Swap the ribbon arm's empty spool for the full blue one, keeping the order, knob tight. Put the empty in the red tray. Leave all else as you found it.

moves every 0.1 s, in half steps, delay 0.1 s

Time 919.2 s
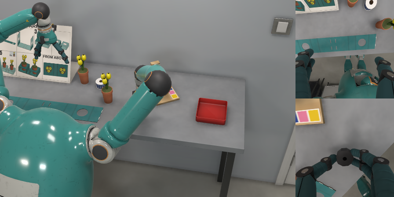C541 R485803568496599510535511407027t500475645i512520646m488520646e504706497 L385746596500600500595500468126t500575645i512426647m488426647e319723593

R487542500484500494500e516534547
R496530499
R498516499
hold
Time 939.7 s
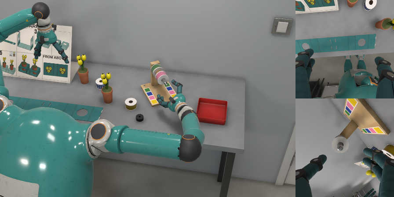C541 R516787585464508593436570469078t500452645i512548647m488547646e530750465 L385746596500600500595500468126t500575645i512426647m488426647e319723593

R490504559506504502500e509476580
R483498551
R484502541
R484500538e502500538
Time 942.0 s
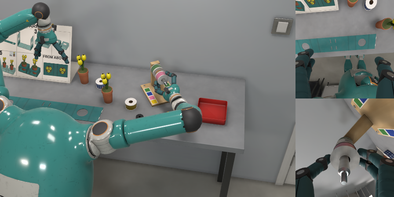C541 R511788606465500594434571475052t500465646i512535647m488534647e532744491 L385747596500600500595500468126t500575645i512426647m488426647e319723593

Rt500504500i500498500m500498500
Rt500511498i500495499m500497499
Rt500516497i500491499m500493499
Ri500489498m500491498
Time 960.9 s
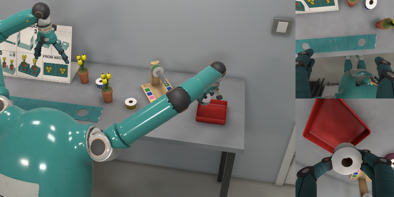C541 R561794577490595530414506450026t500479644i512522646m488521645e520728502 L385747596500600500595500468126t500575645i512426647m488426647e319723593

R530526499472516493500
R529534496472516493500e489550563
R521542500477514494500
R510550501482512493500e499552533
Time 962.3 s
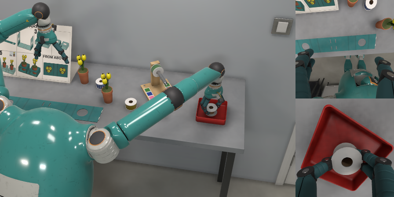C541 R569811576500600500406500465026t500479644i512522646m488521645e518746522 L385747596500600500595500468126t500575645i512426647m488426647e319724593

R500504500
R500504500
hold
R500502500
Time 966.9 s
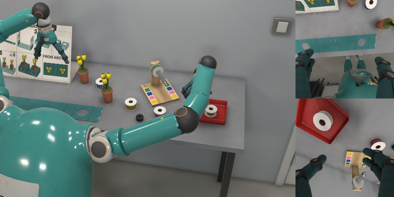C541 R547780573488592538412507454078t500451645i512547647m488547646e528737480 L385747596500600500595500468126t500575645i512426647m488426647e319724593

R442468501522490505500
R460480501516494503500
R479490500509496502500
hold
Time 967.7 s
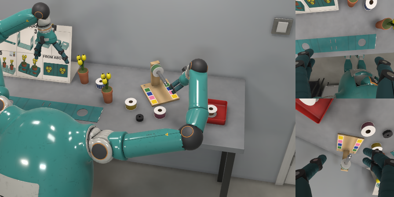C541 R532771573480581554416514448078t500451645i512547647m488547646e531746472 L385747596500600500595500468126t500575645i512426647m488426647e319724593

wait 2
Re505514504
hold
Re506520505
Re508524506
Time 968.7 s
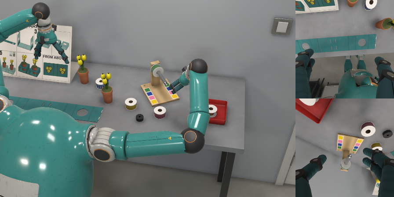C541 R532771573480581554416514448078t500451645i512547647m488547646e533754474 L385747596500600500595500468126t500575645i512426647m488426647e319723593

Re506540518
Re506542524
Re505544528
Re503544531 Le498494499
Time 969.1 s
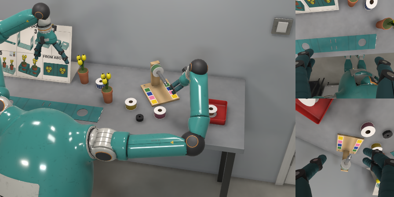C541 R532771573480581554416513448078t500451645i512547647m488547646e535763479 L385747596500600500595500468126t500575645i512426647m488426647e320724593

R495504503e501538533
R480492512500496497500
R461496522495492493500
R441484534493488489500e499462538
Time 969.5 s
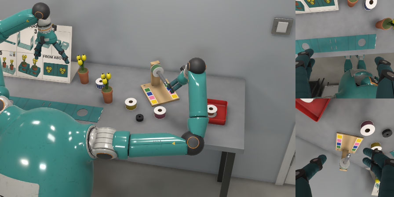C541 R529770575480582554417514446078t500451645i512547647m488547646e535769485 L385747596500600500595500468126t500575645i512426647m488426647e319724593

R428484542492488488500
R422486547492486488500e494482576
R422492550491486489500
R425492555491486489500
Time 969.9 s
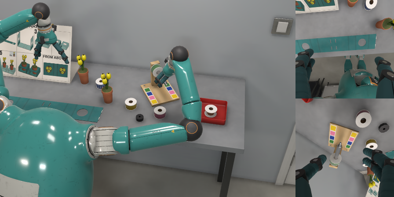C541 R513768584482587546424518437078t500451645i512547647m488547646e534762497 L385747596500600500595500468126t500575645i512426647m488426647e319724593

R427492559489486488500e475470589
R430498562485486487500e469454584
R433500561483486489500e462448583
R432502563482488490500e455448582
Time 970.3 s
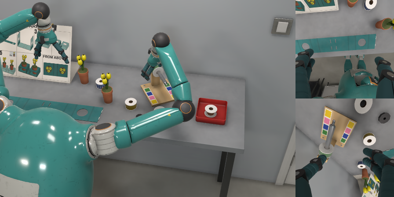C541 R498767597486593535433517428078t500451645i512547647m488547646e529757517 L385747596500600500595500468126t500575645i512426647m488426647e319723593

R430498564483488489500e445448584
R429504563483488489500e436456582 Le502502501
R429506563485486490500e430458577 Le500500500
R430512562485486490500e423462574
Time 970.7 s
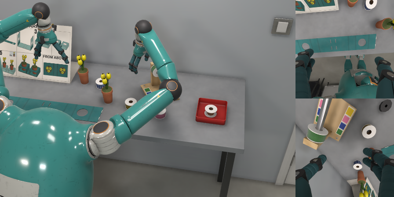C541 R483767611491598520441512420078t500451645i512547647m488547646e517746536 L385746596500600500595500468126t500575645i512426647m488426647e320724593

R432516560486486491500
R433520559486484491500e412478565 Le500498497
R432528553485484493500
R429526547486484491500
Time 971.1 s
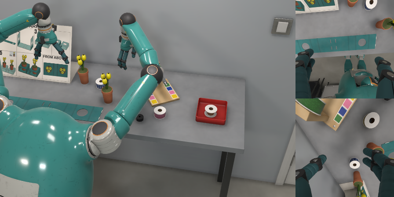C541 R468772623496600508452505413078t500451645i512547647m488547646e498740552 L385747596500600500595500468126t500575645i512426647m488426647e319723593

R425530539488486493500
R423540530
R422546521498498499500
R424552512
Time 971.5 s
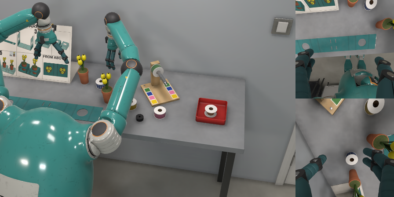C541 R451779631500600500459500409078t500451645i512547647m488547646e477740562 L385747596500600500595500468126t500575645i512426647m488426647e319723593

R434550507
R453536503
R473522501
R488508498
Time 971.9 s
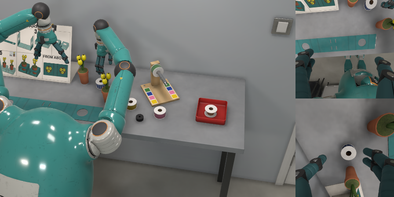C541 R439788632500600500459500409078t500451645i512547647m488547646e470745566 L385747596500600500595500468126t500575645i512426647m488426647e319723593

R498502499
hold
hold
R497506500
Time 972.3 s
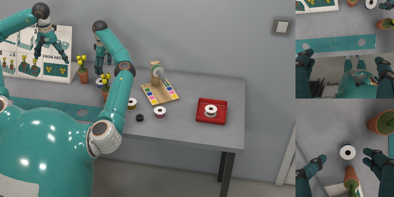C541 R438789632500600500459500409078t500451645i512547647m488547646e470746566 L385747596500600500595500468126t500575645i512426647m488426647e319723593

R492514501
R484524500
R483530499
R483534499
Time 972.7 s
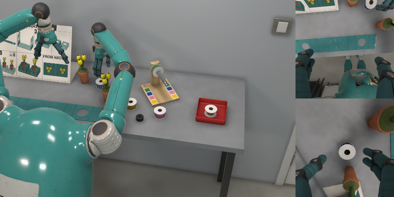C541 R436793632500600500459500409078t500451645i512547647m488547646e469747566 L385747596500600500595500468126t500575645i512426647m488426647e319723593

R484536500
R487536503
R490538502
R492538501
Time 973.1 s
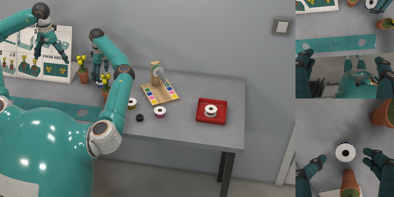C541 R433801632500600500459500409078t500451645i512547647m488547646e468751567 L385747596500600500595500468126t500575645i512426647m488426647e319723593

R492538501
R494538501
R497536500
R500528500
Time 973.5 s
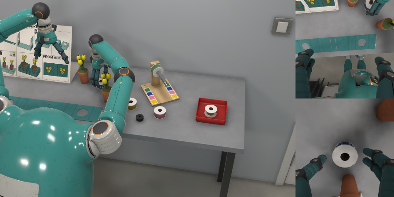C541 R431809632500600500459500409078t500451645i512547647m488547646e468756568 L385747596500600500595500468126t500575645i512426647m488426647e319723593

R500518500
hold
R501502498
hold
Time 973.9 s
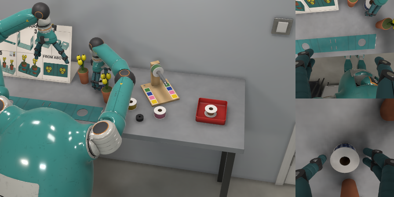C541 R431812632500600500459500409078t500451645i512547647m488547646e469758568 L385747596500600500595500468126t500575645i512426647m488426647e319723593

hold
Rt500505500i500496500m500496500
Ri500495500m500495500
Rt500505500m500495500
Rt500504500i500495500m500495500
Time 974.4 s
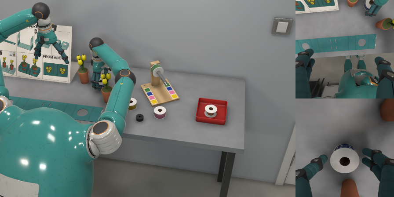C541 R432812632500600500459500409075t500453645i512545647m488546646e469758568 L385747596500600500595500468126t500575645i512426647m488426647e319723593

Rt500504500i500495500m500495500
Rt500505500i500495500m500495500
Rt500505500i500495500m500495500
Rt500505500i500495500m500495500
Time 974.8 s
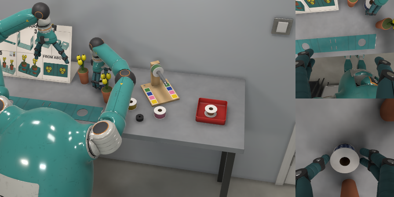C541 R432812632500600500459500409062t500459645i512539647m488539646e469758568 L385747596500600500595500468126t500575645i512426647m488426647e319723593

Rt500505500i500495500m500495500
Rt500505500i500495500m500495500
Rt500501500i500495500m500495500
Ri500499500m500499500
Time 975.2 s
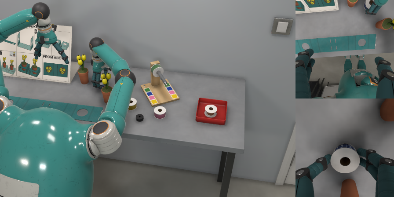C541 R432812632500600500459500409052t500464646i512533647m488534647e469758568 L385747596500600500595500468126t500575645i512426647m488426647e319723593

Rt500507499i500496499m500496499
Rt500514497i500492498m500492498
Rt500518496i500488497m500489498
Rm500488498
Ri500488498m500487498
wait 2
R500484500
R506466499
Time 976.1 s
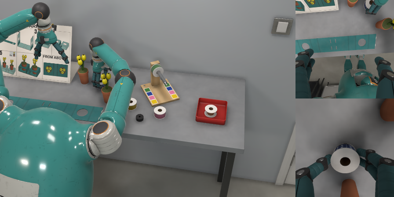C541 R432812632500600500459500409050t500466645i512532647m488533646e469758568 L385747596500600500595500468126t500575645i512426647m488426647e319723593

R526452501
R548448501
R570456504
R583470504
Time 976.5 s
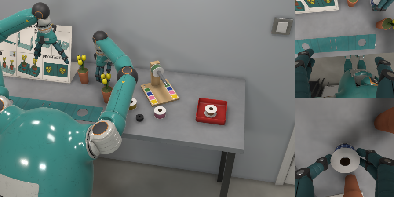C541 R439802632500600500459500409050t500466645i512532647m488533646e472753567 L385747596500600500595500468126t500575645i512426647m488426647e319723593

R587480499
R584484490
R577484470504500501500
R570486454510500503500
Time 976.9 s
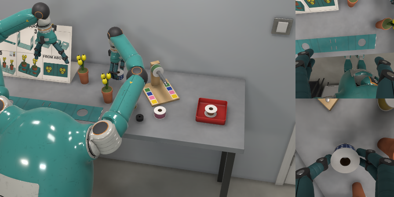C541 R457797631500600501459500409050t500466645i512532647m488533646e482751563 L385747596500600500595500468126t500575645i512426647m488426647e319723593

R563488440512500505500
R556488433509502505500
R552490426509502505500
R549490423510500503500e582492417
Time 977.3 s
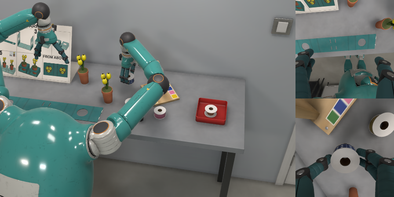C541 R471795618497600509458507409050t500466645i512532647m488533646e505751550 L385747596500600500595500468126t500575645i512426647m488426647e319723593

R547490425512498505500
R548492428515500507500
R549490432521500510500
R550496435525500511500
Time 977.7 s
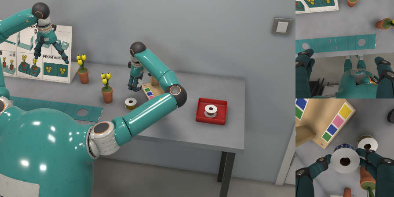C541 R481793602493598521458516411049t500466645i512532647m488533646e522750530 L385746596500600500595500468126t500575645i512426647m488426647e320724593

R548496436528500513500
R544494438529500512500
R542494444529498512500
R542494449529498512500e501464368
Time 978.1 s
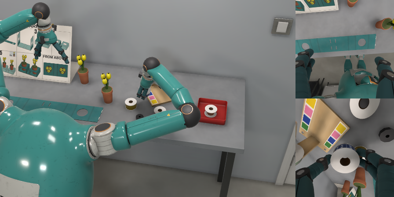C541 R490792590486591539456530415049t500466645i512532647m488533646e532749501 L385747596500600500595500468126t500575645i512426647m488426647e320724593

R541496461528500513500
R537496471528500513500
R536500478529500512500
R536494485531500510500
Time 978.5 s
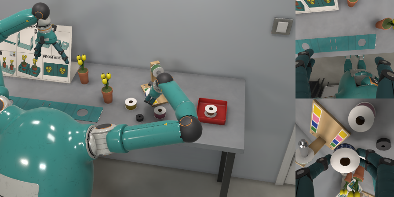C541 R499790581477577560453545424049t500466645i512532647m488533646e530741476 L385747596500600500595500468126t500575645i512426647m488426647e319723593

R533496489529498512500
R535496490529500512500e485496456
R535496493529500512500
R531496494531500510500
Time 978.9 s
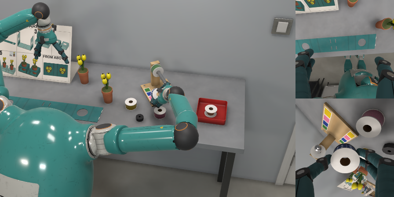C541 R507789579471559575448556436049t500466645i512532647m488533646e526736463 L385747596500600500595500468126t500575645i512426647m488426647e319723593

R531498497531500510500
R528498497529500512500
R524500499529500512500
R520502501531500510500
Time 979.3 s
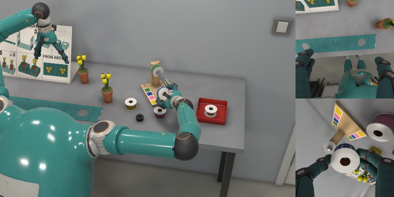C541 R513788578468541585444564448049t500466645i512532647m488533646e525742457 L385747596500600500595500468126t500575645i512426647m488426647e319723593

R517502504531500510500
R514504509529498512500
R510504513524498509500
R507504516519498505500e510514522
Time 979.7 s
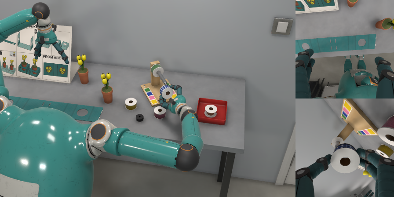C541 R517788580465516592437569464049t500466645i512532647m488533646e527755455 L385747596500600500595500468126t500575645i512426647m488426647e319723593

R506502518516498506500 Le503504503
R510502519516502506500e514452551
R510502519513502506500
R508498515510502503500
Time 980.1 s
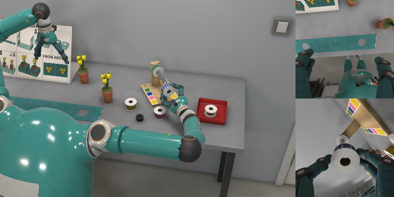C541 R518788584464503593435570473049t500466645i512532647m488533646e529752463 L385746596500600500595500468126t500575645i512426647m488426647e319724593

hold
hold
hold
R500500500
